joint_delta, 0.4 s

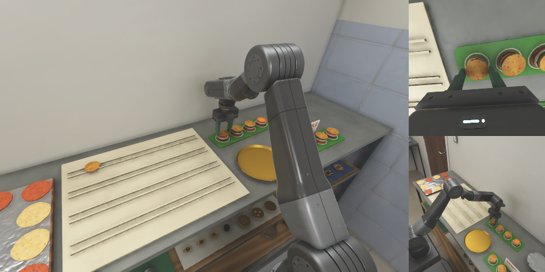R joints 9 52 60 0 68 -9, 668 -161 48, 0 0 -100, 0 -100 0, 54. Torso joints 411. Base. Camera 44 319 601, 69 -41 -60, -49 -87 3

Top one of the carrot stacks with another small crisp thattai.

R500501500500498500513
